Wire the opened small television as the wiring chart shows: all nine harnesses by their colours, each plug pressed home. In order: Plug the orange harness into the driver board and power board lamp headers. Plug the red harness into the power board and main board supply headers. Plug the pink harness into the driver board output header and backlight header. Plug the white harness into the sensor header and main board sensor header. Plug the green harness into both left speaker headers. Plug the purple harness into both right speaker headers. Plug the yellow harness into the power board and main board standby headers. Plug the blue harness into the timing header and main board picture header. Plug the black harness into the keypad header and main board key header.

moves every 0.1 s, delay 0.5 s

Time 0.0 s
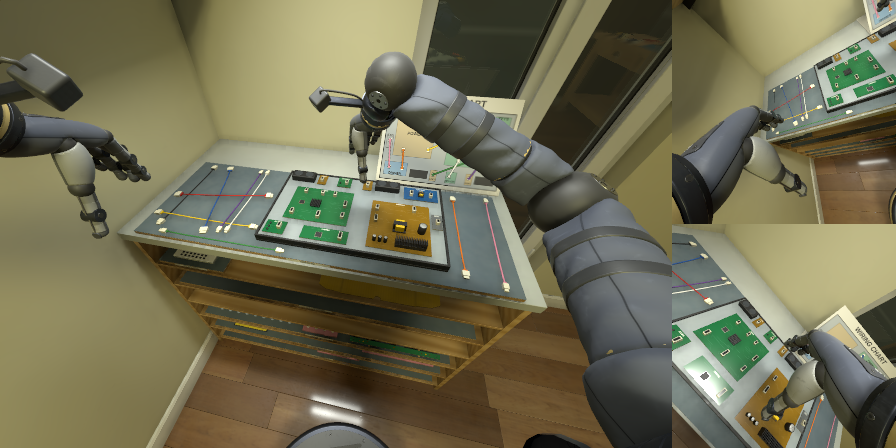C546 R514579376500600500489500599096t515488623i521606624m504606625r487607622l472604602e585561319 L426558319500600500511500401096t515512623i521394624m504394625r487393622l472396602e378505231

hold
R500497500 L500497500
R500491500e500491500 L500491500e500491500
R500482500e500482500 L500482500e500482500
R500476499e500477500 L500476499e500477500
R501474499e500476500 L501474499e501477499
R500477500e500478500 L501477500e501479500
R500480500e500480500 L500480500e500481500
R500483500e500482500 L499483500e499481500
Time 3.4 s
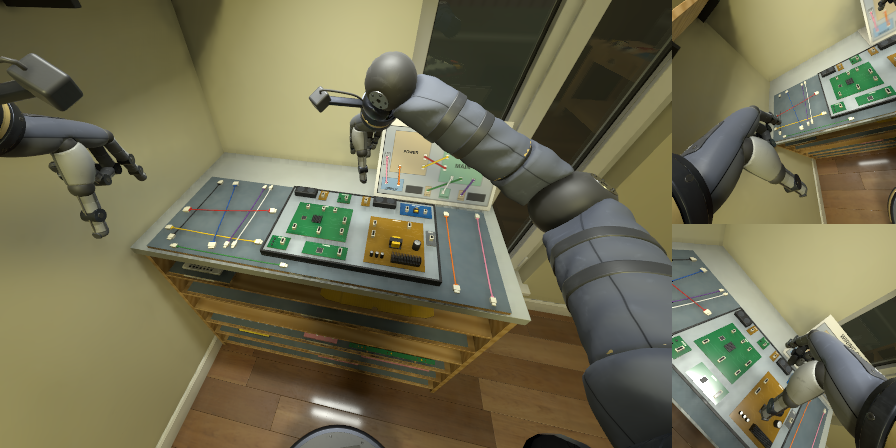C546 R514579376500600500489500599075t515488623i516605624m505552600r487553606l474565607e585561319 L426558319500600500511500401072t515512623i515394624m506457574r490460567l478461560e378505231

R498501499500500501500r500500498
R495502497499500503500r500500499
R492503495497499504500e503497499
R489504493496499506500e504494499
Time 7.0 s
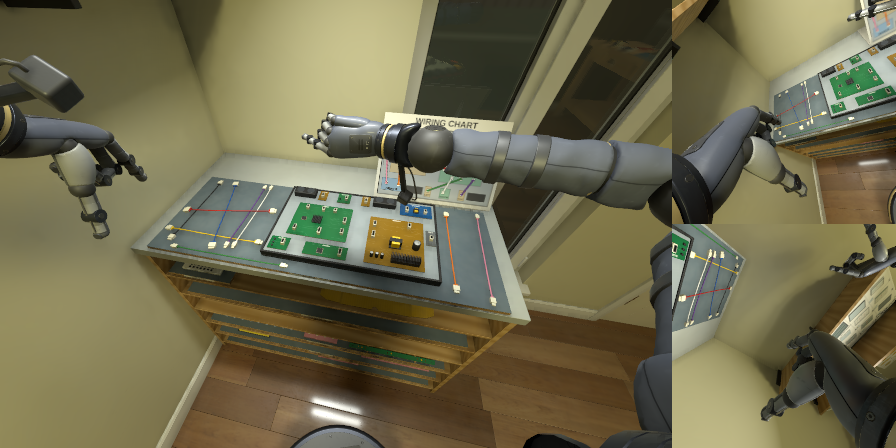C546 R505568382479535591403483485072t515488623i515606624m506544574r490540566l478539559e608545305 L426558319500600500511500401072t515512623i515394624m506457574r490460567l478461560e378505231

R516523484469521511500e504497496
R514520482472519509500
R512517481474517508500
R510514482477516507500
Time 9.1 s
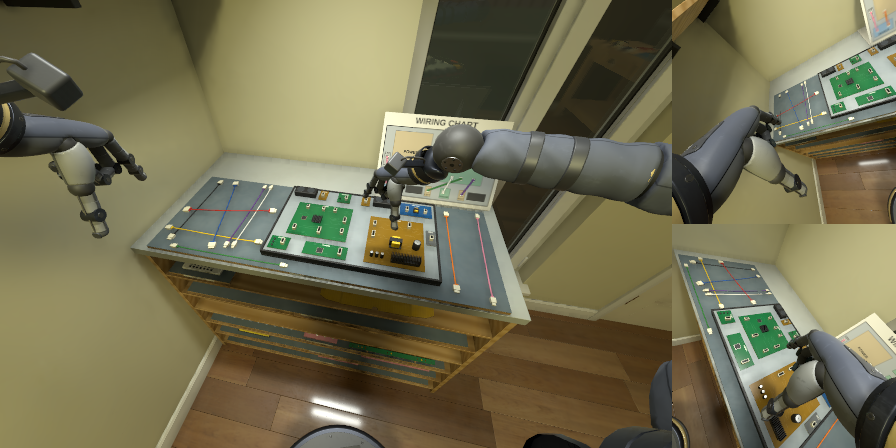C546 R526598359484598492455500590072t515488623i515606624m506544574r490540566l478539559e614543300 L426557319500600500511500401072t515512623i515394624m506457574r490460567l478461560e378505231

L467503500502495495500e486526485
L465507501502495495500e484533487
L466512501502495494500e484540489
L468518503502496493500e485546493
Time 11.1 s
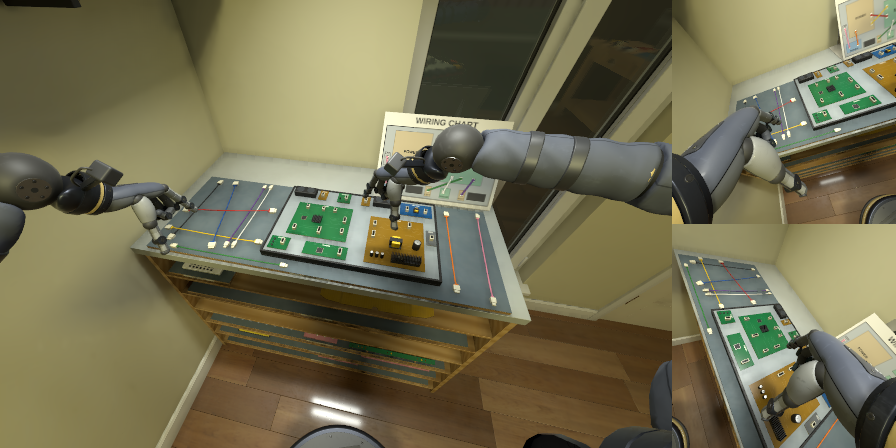C546 R526598359485598492455500589072t515488623i515606624m506544574r490540566l478539559e614543300 L426596344529596495486499401072t515512623i515394624m506457574r490460567l478461560e373582257

L523500505502507503500e512500516
L515500502502505502500e508499511
L508499501501503501500
hold
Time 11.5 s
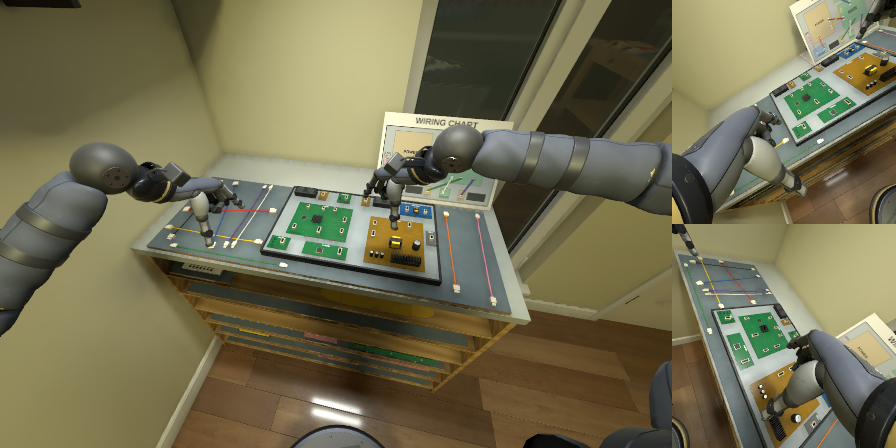C546 R526598359484598492455500589072t515488623i515606624m506544574r490540566l478539559e614543300 L445598349520598492467499406072t515512623i515394624m506457574r490460567l478461560e381584273

hold
hold
B502500498
B512500491
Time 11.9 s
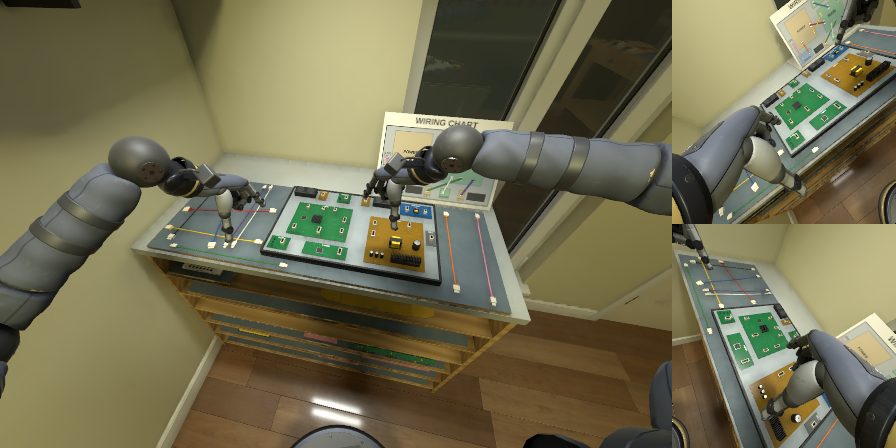C546 R526598359484598492455500589072t515488623i515606624m506544574r490540566l478539559e614543300 L452598351516598493460500409072t515512623i515394624m506457574r490460567l478461560e385583278

L500500500 B526500480
R501502504 L501502504 B539499469
B549498461
B555498458
L502500502 B555498460
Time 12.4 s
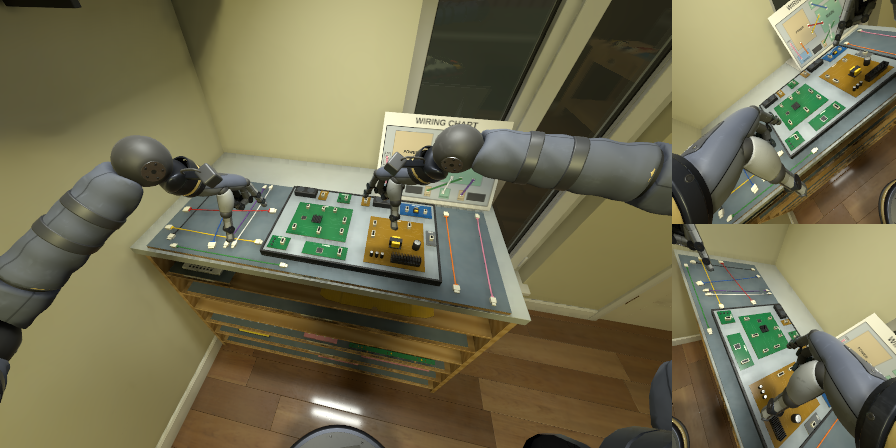C545 R526598359484599493455500589072t515488623i515606624m506544574r490540566l478539559e614544301 L453598351516598493460500409072t515512623i515394624m506457574r490460567l478461560e385584280

R501499499500501500500 B550498462
R500498497 B541499468
B528499479
B514500489
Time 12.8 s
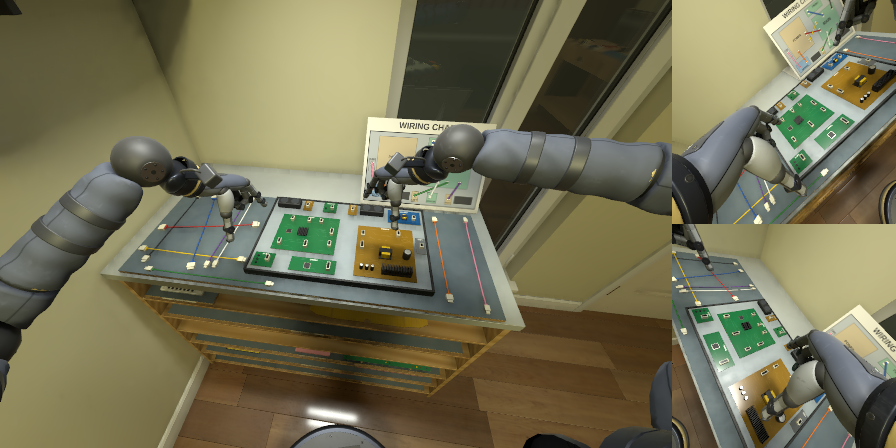C546 R527598359485598492455500590072t515488623i515606624m506544574r490540566l478539559e614543299 L453598351516598493460500409072t515512623i515394624m506457574r490460567l478461560e385584278

R499498495 L498498495 B503500491
B499500482
L500498496 B499500465
R503500501 L503500501 B500500450
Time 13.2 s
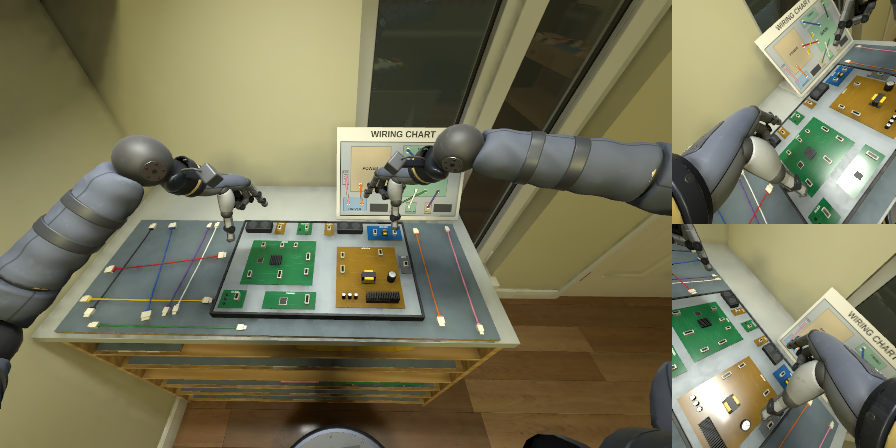C546 R526599359484598492456500590072t515488623i515606624m506544574r490540566l478539559e615543299 L453598351516598492459500409072t515512623i515394624m506457574r490460567l478461560e386583279

B500500440
R503501502 L504501502 B500500433
B500500430
B500500431
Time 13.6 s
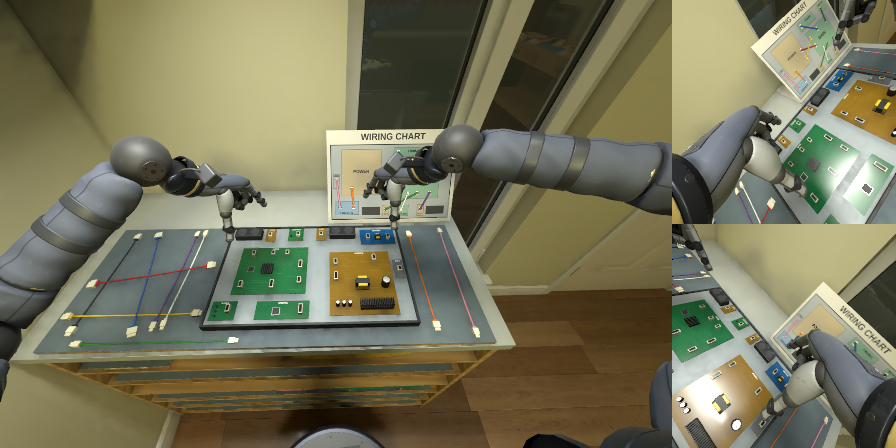C545 R527598359485599492456500590072t515488623i515606624m506544574r490540566l478539559e616543299 L453598351516598493460500409072t515512623i515394624m506457574r490460567l478461560e387584281

B500500436
B500500445
L499500501 B500500457
L498500500 B500500472
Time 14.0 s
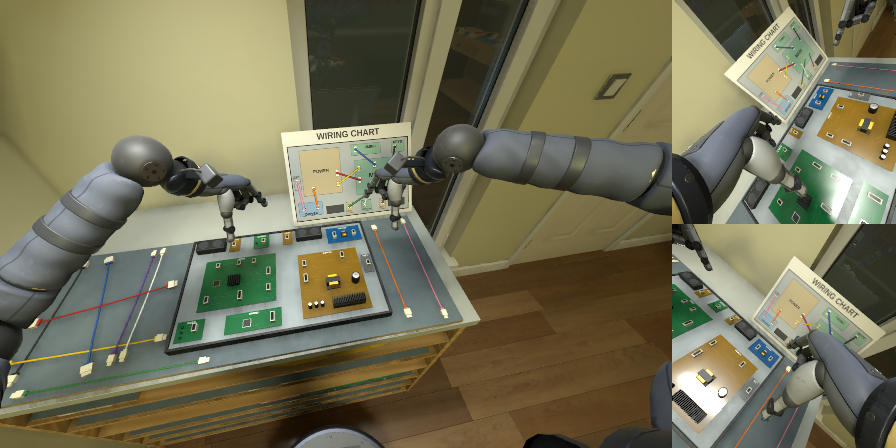C546 R527598359484598492456500590072t515488623i515606624m506544574r490540566l478539559e616543296 L453599351516598492460500409072t515512623i515394624m506457574r490460567l478461560e387584281

R498499499 B500500487
R497499499 L497500499
L497500499
hold
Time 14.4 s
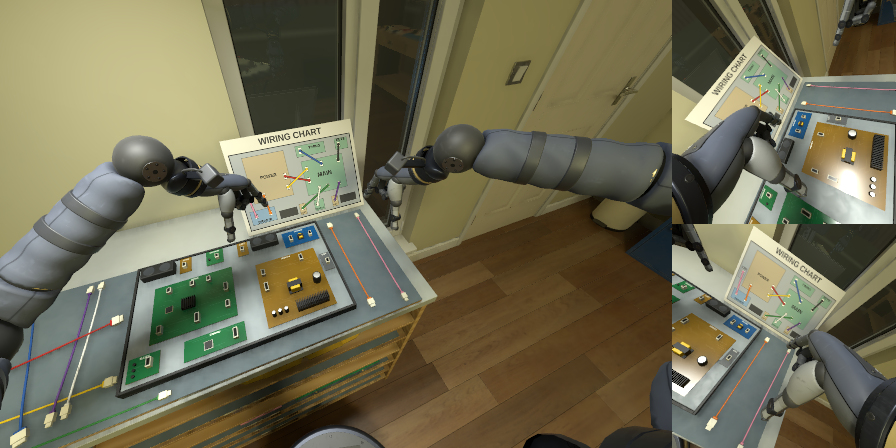C546 R527598359484598492456500590072t515488623i515606624m506544574r490540566l478539559e614543299 L453598351516598493460500409072t515512623i515394624m506457574r490460567l478461560e385584278

hold
hold
hold
hold
